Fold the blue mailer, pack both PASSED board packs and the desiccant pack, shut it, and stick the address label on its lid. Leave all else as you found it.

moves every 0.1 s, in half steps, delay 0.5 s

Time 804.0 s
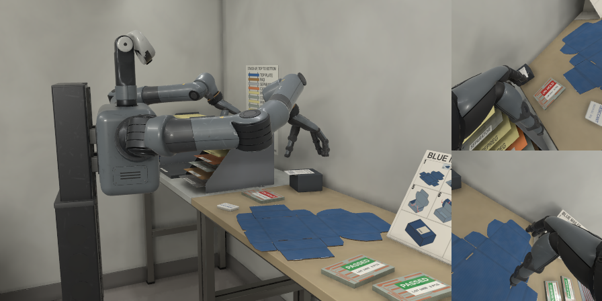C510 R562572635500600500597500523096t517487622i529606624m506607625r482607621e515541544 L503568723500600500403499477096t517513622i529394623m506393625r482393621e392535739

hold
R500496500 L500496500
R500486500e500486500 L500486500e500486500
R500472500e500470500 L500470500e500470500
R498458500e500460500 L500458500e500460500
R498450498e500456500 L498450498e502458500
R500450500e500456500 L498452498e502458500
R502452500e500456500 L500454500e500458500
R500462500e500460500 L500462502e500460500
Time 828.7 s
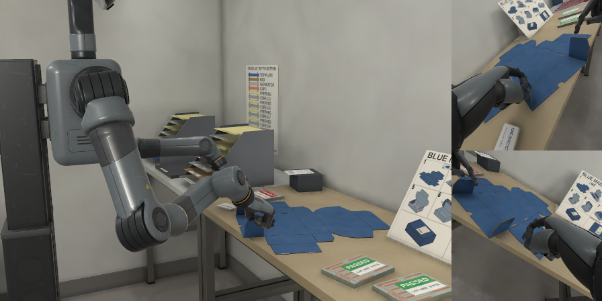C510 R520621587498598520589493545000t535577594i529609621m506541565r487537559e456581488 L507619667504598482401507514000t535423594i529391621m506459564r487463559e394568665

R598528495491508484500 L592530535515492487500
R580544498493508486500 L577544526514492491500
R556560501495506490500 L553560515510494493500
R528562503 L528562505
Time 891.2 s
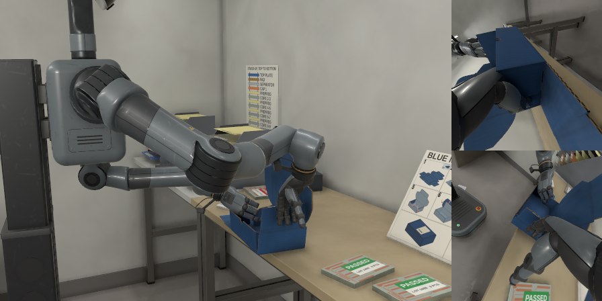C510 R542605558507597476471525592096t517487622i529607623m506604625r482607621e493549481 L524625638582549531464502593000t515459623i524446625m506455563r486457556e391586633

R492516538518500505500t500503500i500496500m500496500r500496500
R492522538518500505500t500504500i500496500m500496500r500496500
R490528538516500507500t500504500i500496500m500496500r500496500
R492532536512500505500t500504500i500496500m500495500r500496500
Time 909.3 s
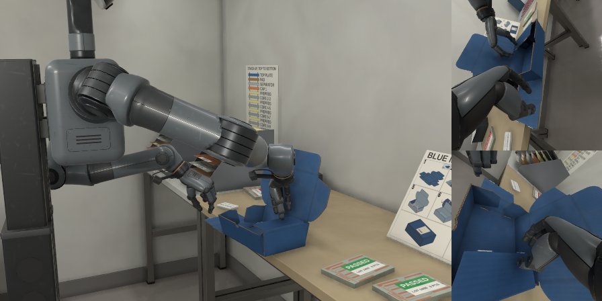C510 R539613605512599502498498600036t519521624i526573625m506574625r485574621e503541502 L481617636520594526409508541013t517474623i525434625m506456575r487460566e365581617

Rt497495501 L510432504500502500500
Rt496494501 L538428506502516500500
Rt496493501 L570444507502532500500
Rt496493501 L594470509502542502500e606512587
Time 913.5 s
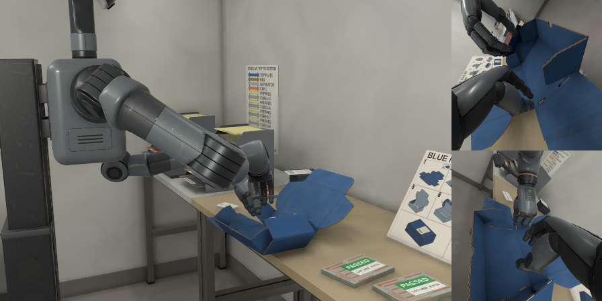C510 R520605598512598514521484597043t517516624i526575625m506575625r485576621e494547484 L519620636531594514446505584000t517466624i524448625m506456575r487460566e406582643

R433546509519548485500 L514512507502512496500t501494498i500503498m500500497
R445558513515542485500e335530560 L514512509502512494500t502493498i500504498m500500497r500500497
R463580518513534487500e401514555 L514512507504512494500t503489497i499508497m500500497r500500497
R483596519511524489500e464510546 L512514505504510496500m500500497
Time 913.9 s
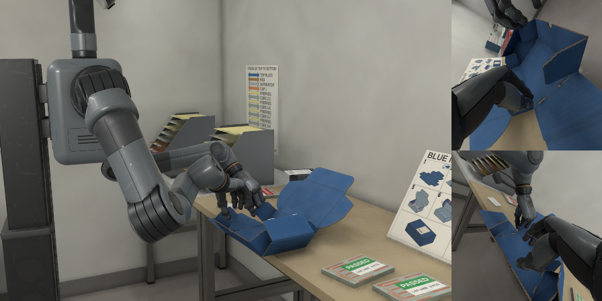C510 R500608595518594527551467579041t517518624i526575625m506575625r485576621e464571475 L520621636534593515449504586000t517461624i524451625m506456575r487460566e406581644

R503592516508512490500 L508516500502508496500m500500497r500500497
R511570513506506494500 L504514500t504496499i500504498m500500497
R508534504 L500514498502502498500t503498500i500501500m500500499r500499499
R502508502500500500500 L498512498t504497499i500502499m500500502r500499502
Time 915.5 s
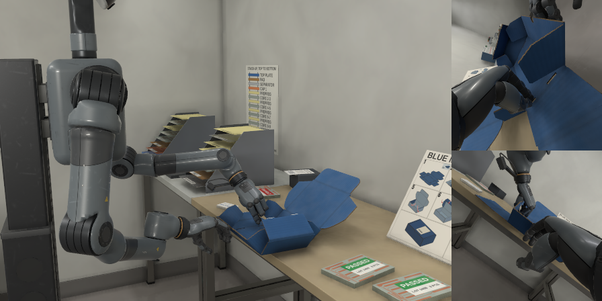C510 R488635600546583531571445544040t517518624i526575625m506575625r485576621e425586492 L524628638542590514463503593000t514461623i524451624m506456571r487459562e411580646

Lt502498499m500500497r500500497
L500498498r500499498
R504496502 L498480498t501502500i500498501m500500499r500499500
R510490504 L494458500t501511501i501488502m500500503r500500504
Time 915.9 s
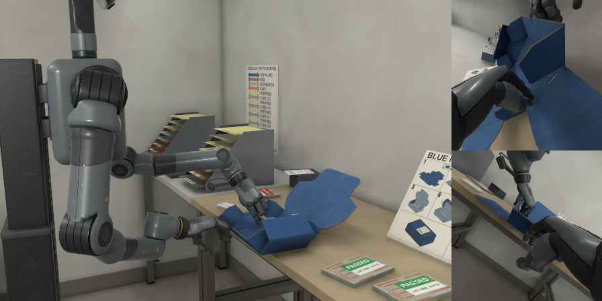C510 R488636600546583531571445544040t517518624i526575625m506575625r485576621e425586492 L524628638542590514463503593000t515459623i524451624m506456572r487459563e410580646

R510488506498500500500 L498436500t501519501i502480501m500500506r500501506e498498506
R510488506 L504422502m500500506
R508490504498502500500 L519422511498500502500i501488499r500500503
R508492504 L535432520496498508500
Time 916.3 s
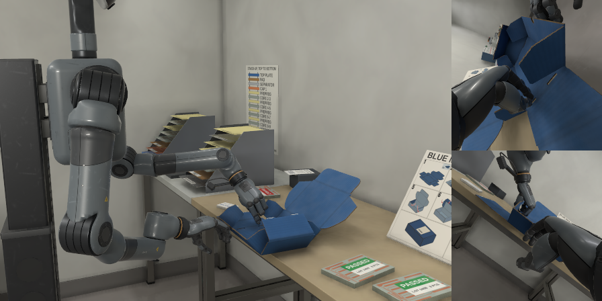C510 R488635600546583531571445544040t517518624i526575625m506575625r485576621e424586492 L524628638541590514463503593000t515460623i524450624m506456568r487459560e410580646

R508494504 L545456524493496512500r500500501
R508494502 L543480524491496514500t501500500
R504496502 L527494515494498510500i500501500
L510498506
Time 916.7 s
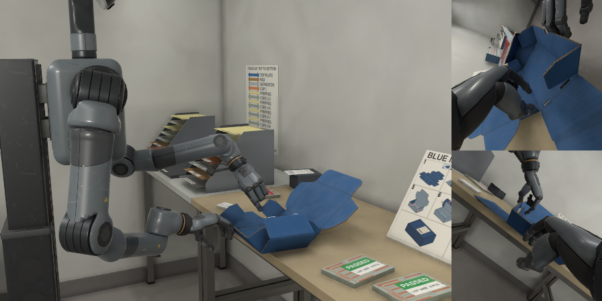C510 R490633601546584530571445545040t517518624i526575625m506575625r485576621e424586493 L524613638542590514463503593016t516477624i525432626m506457574r487460566e410579648

hold
hold
L500500498
hold
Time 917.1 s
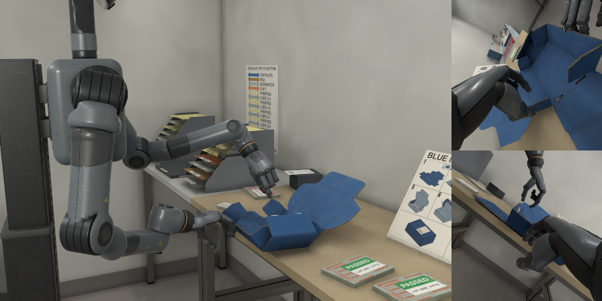C510 R492632602546584529571446545040t517518624i526575625m506575625r485576621e424586494 L533605643534594510460505592019t516479624i526428625m506456575r487460567e422574652

hold
L500500498
hold
hold
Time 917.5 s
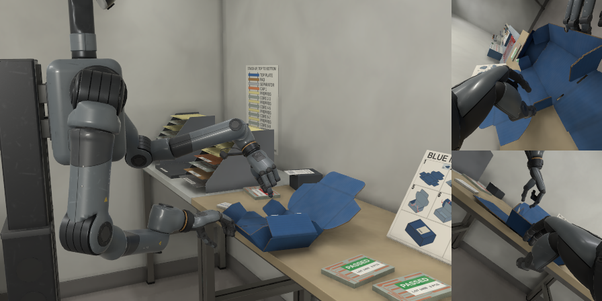C510 R491632602546584529571445545040t517518624i526575625m506575625r485576621e424586495 L533605644533594510460505592019t517478624i526430625m506456575r487460567e424573652

L518516509t500498500i500502500
L531532514t500495500i499505500
R502500500 L524536509500502500500t500495500
L508536504t500495500i499505500
L500530502t500496500i499506500
L496524500t500496500
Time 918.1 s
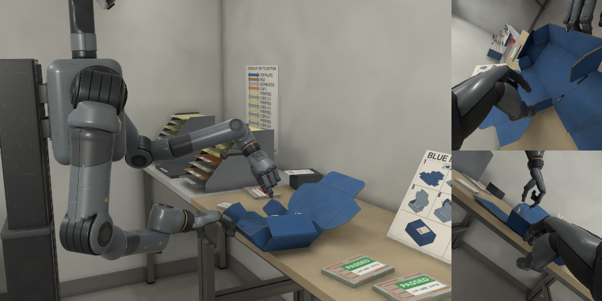C510 R492632602546584529571445545040t517518624i526575625m506575625r485576621e424586495 L533605643533594510460505592019t517478624i526430625m506456575r487460567e424573652

L498516500t500496500i499506500
L500508500t500495500i499506500
L502504498t500495500i499506500
Lt500495500i499506500
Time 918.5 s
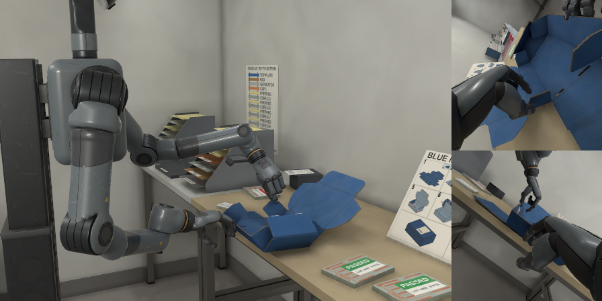C510 R492632602546584529571446545040t517518624i526575625m506575625r485576621e424586495 L538612645533594509461505592011t517473624i525435625m506456575r487460567e428571651

L500500500t500495500i499506500
Lt500495500
Lt500495500
Lt501491497i499511496m500500499r500500499
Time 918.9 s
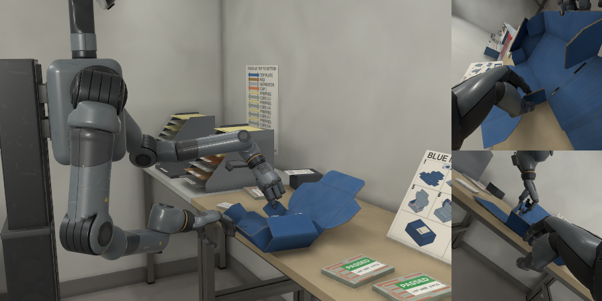C510 R492632602546584529571445545040t517518624i526575625m506575625r485576621e424586495 L538616645533594509461505592003t517469624i525441625m506456575r487460567e428572650

Lt502481492i498519491m500500497r500500497
Lt504474488i498526486
Lt504473488m500500497r500500497
Lt504473488i498526486m500500497r500500497
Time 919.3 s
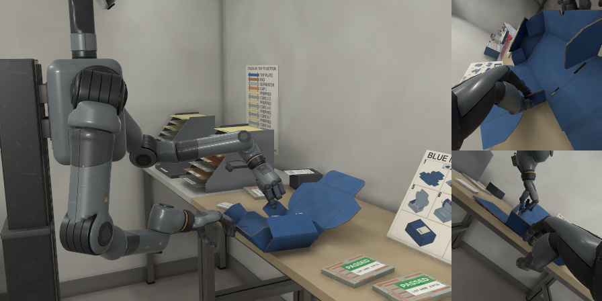C510 R492632602546584529571445545040t517518624i526575625m506575625r485576621e424586495 L538616645533594509461505592000t517464624i524447626m506456575r487460567e428572650

L498500500m500500497r500500497
Lm500500497r500500497
hold
Lm500500497r500500497
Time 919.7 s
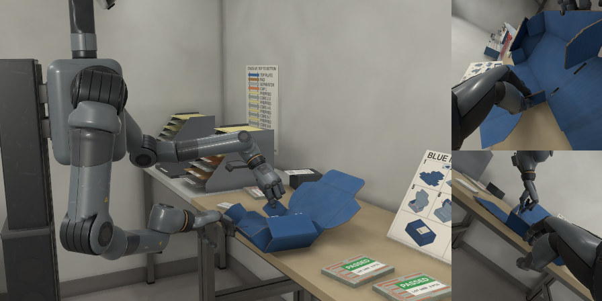C510 R492632602546584529571446545040t517518624i526575625m506575625r485576621e424586495 L538617645533594509461505592000t516463624i524450625m506456572r487460564e428572650

hold
hold
Rm500501500 L494502494t505474488m500499497r500499498
Rm500501499 L489506487502500498500
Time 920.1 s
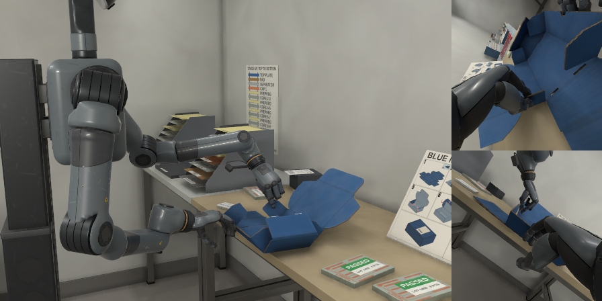C510 R492632602546584529571445545040t517518624i526575625m506575625r485576621e424586495 L538617645533594509461505592000t516462623i524450625m506456569r487460561e428572650

L479510483502502496500
L469514482502502496500t505474489r500498499
Rm500501500 L467522482502500496500
L467528484502500496500
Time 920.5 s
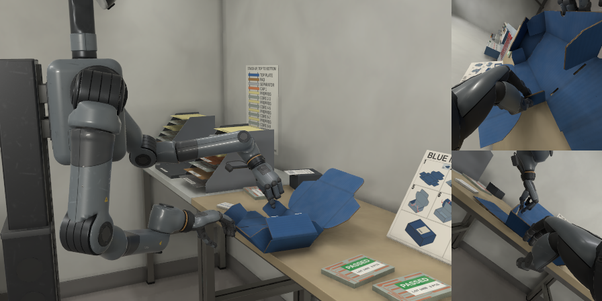C510 R492632602546584529571445545040t517518624i526575625m506575625r485576621e424586495 L538617645533594509460505592000t516462623i524450625m506456566r487460558e428572650

L469534484502502496500
L473538485502502496500
Rm500502501 L479540487502500496500
L485538489502502496500
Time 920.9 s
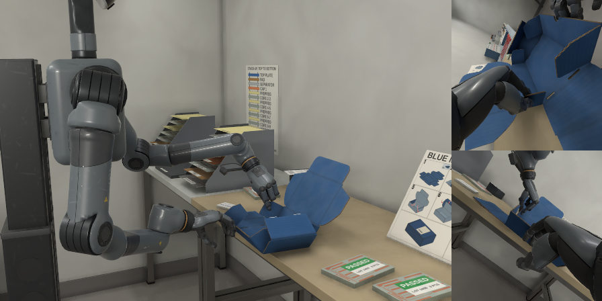C510 R492632602546584529571445545040t517518624i526575625m506575624r485576621e424586495 L533618642537592511461505592000t516461623i524449625m506455563r486458556e423575649

L490532494502506500500e493506490
L492534496502508506500
Rm500499500
hold
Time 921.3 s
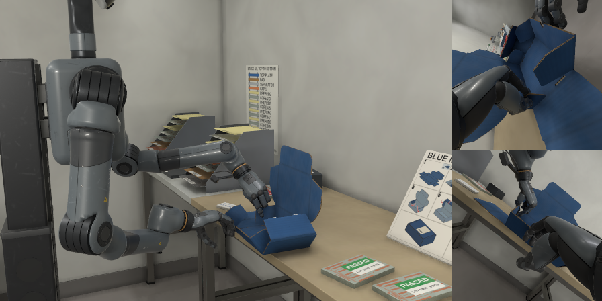C510 R491631602546584529571445545041t517518624i526575625m506575624r485576621e424586495 L527623639541590513461505592000t515461623i524449625m506455563r486457556e414578647

L494532496500502506500
hold
R504500502
R514492509500502500500 L496528500500504506500
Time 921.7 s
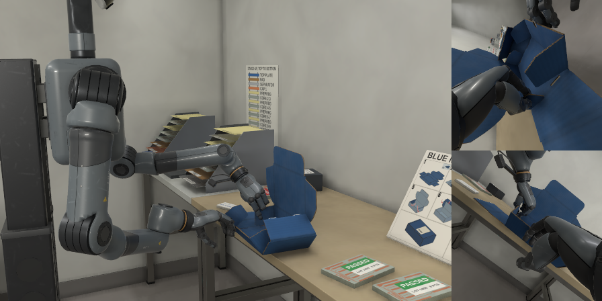C510 R491631602546584529571445545041t517518624i526575625m506577625r485576621e424586495 L526624639544589513463504593000t513462623i524450625m506455563r486457556e412579646

R523484517500506500500e511504519 L500526502
R527482517e521504515 L500526502500504504500
R525486513e524504507 L500524500500502500500
R528490509e520502505 L502522502502502498500
R530490509498498500500m500502500e516502507 L504520502504500496500
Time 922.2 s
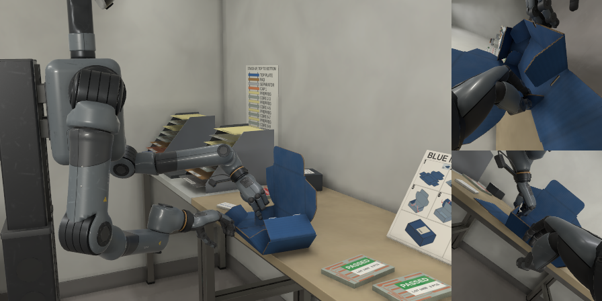C510 R491631602546584529571445545041t517518624i526575625m506575625r485576621e424586495 L526624639544589514464504593000t513462623i524450625m506455563r486457556e412580646

R530492509m500503500e520500505 L504520502506500490500
R528494509500498500500e528500501 L504520502507500482500
R524498507m500505501e530500499 L502520502511500477500
R520498507e526500501 L500522502513500471500
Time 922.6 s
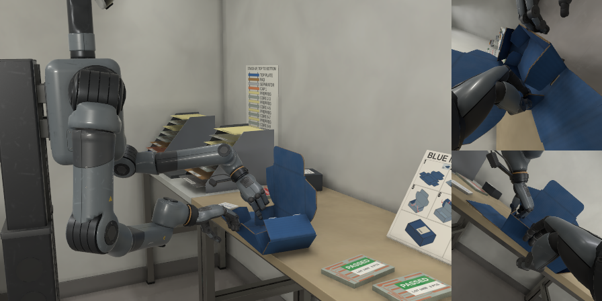C510 R496628604547584528572445543040t517518624i526575625m506574625r485576621e428587498 L526624639545588513465504594000t513462623i524450625m506455563r486457556e412579646

R516498507m500506501e518500501 L498522500516500469500
R512500505e510500502 L494520500516500469500
Re504500502 L494520500513500471500
R506502502m500506501 L496518500511500475500
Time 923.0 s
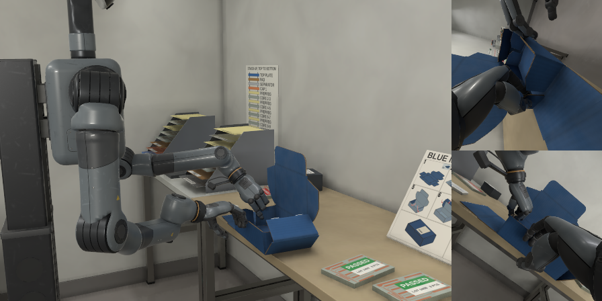C510 R501626606547584528571445544039t517518624i526575625m506573624r485576621e432587499 L527624639553583517465504593000t513462623i524450625m506455563r486457556e409581645

L496516500511502479500
L496514500509502482500
Rm500506501 L496514500507500488500t507472488i498523487
Rm500506500 L496514500504500492500
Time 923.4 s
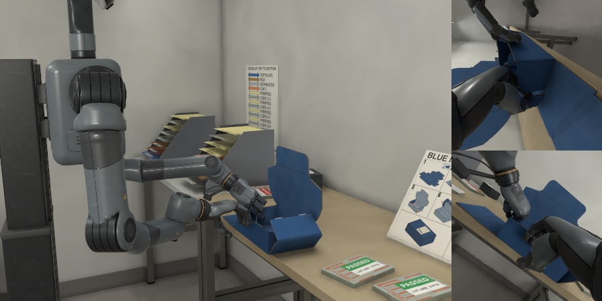C510 R504625607547584528571445544040t517518624i526575625m506573624r485576621e436587499 L527624639571566525465503594000t513463624i524452624m506455563r486457556e400583641

L496514500504502494500
Li498522488
hold
R502502502
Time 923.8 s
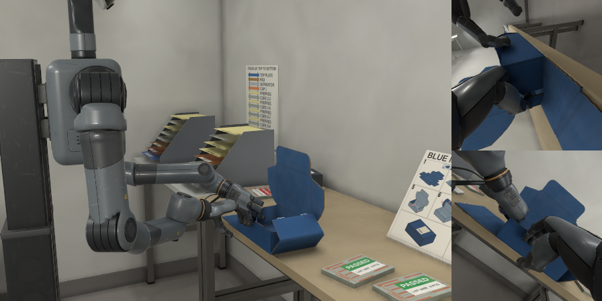C510 R504625607547584528571445544040t517518624i526575625m506574625r485576621e436587499 L527625639581551529465503594000t513464624i524452624m506455563r486457556e395583641

Rm500504501
L498514498504498496500
Rm500503501 L500512496500492504500
L500512496498492510500
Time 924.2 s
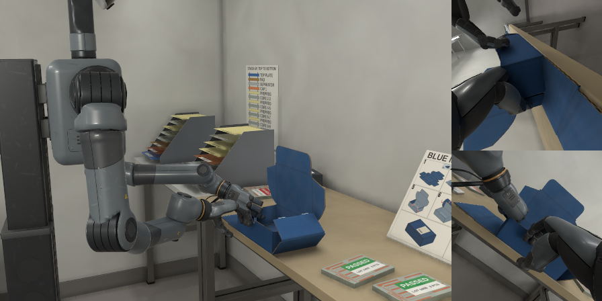C510 R504625607547584528571445544041t517518624i526575625m506576624r485576621e436587499 L527625640582550529465503594000t513465624i523453624m506455563r486457556e394583641

R504502504m500502501 L500512498498496510500
L500512500498498510500
R506502506 L498512500498500508500
R508504508 L498512500
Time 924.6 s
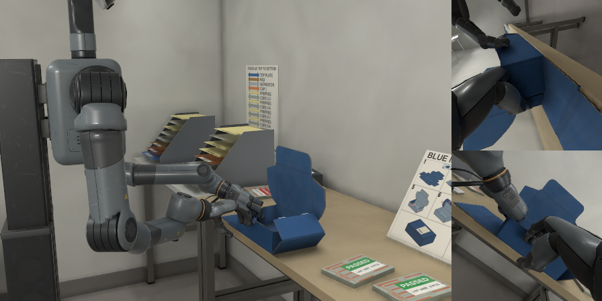C510 R504625607547584528571445544041t517518624i526575625m506577624r485576621e436587499 L527625640581550530464503593000t513465624i524453624m506455563r486457556e394584640

R510504506
R510504504
R508504504500498502500 Lt508471488i498521489
hold
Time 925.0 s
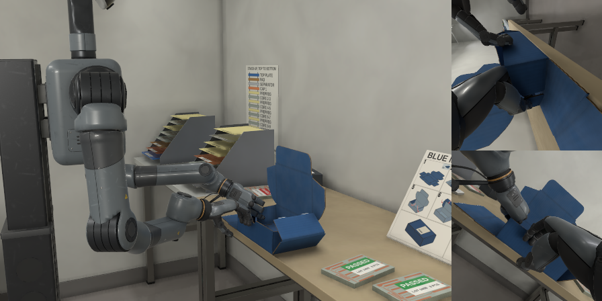C510 R504625607547583528571445543041t517518624i526575625m506576625r485576621e437587499 L527625640576557532460503592000t512464624i524452624m506455563r486457556e396585636

hold
Rm500506501 L498514498502496498500
L498514496506492492500
L496514496506494490500
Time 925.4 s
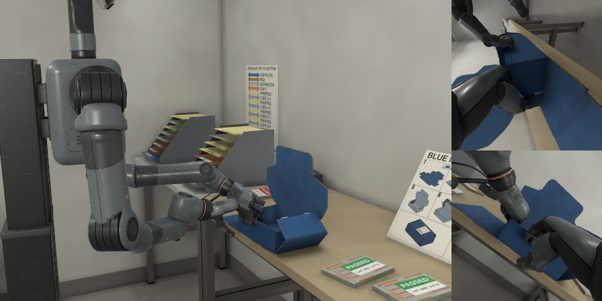C510 R506625608547583528571445543040t517518624i526575625m506574625r485576621e437588500 L527625640575558531460503592000t512464624i524452624m506455563r486457556e396585636

Rm500507501 L496514498506498490500
R502502504m500507500 L496512498506500492500
L496512500506500492500
L496514500
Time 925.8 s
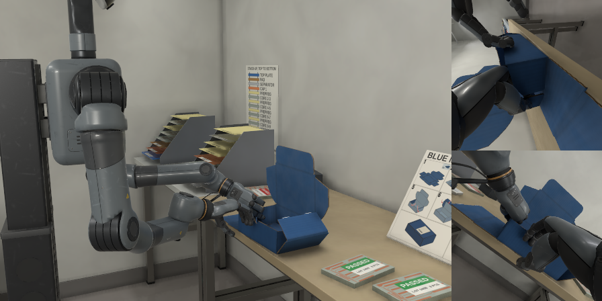C510 R506625608547583529571445543040t517518624i526575625m506574625r485576621e438588500 L528625640575557532459503591000t512464624i524452624m506455563r486457556e396585635

hold
hold
Rt500495500i500505500m500511501r500505500 L496514498504502494500
R500500498498498502500t500489500i501511500m500518500r499511500
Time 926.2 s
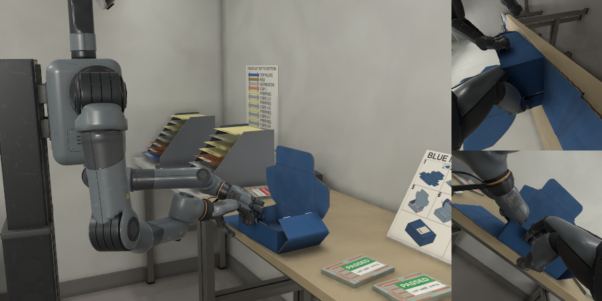C510 R506625608547583529571445544040t517518624i526575625m506575625r485576621e438588500 L528625639579549537456502590000t513465624i524452624m506455563r486457556e394586633

R489492477494494506500t500484500i501515500m500525499r499515500 L496514498506502494500
R484480455490490509500t500482500i502517500m500529498r498517500
R495476438481482519500t500482499i502517500m500530495r499514500e511486436 Lt507470487
R507472436473474529500t500484498i501515499m500514499r499516500e558476429
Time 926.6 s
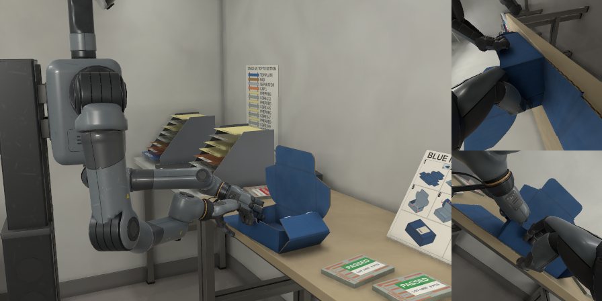C510 R506625608547584529571445544041t517518624i526575625m506576624r485576621e438588500 L527625640579549538455503589000t513465624i524452624m506455563r486457556e394586632

R515470439468470532500m500501501e594462431
R515474443468468532500i500504499m500493503e609450437 Le494500500
R519474445468464530500m500494502
R525474445471460527500
